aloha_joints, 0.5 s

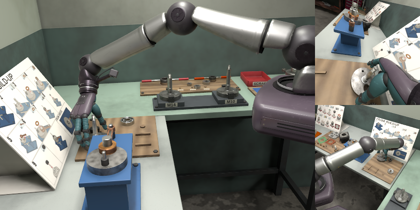R joints -6 79 20 39 19 76 -89, 613 251 36, -25 -4 -97, -18 98 0, 96, tips 15 -12 123, 24 106 124, 6 106 125, -10 41 65, -22 39 59. Torso joints 710. Base. Camera -17 837 491, 50 -77 -40, -84 -53 -4
[-0.113, 1.372, 0.353, 0.686, 0.324, 1.320, -1.562, 1.00, 0.015, -0.012, 0.123, 0.024, 0.106, 0.124, 0.006, 0.106, 0.125, -0.010, 0.041, 0.065, -0.022, 0.039, 0.059, 0.710, 0.000, 0.000, 0.000]

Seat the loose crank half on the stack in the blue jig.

[-0.116, 1.409, 0.353, 0.664, 0.320, 1.308, -1.575, 0.78, 0.015, -0.004, 0.124, 0.024, 0.099, 0.125, 0.006, 0.097, 0.125, -0.010, 0.041, 0.065, -0.021, 0.039, 0.059, 0.710, 0.000, 0.000, 0.000]
